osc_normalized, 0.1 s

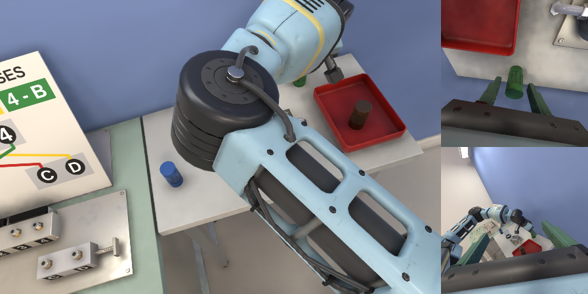R 414 -85 343, 46 88 -8, 87 -47 -13, 110. L 634 221 47, 35 -2 -93, 6 100 1, 54. Base. Camera 161 432 569, 52 3 -85, -20 -97 -15

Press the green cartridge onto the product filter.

[0.000, 0.000, 0.000, 0.000, 0.000, 0.000, -1.00, 0.002, -0.002, -0.013, 0.000, 0.000, 0.000, 0.01, 0.000, 0.000, 0.000]
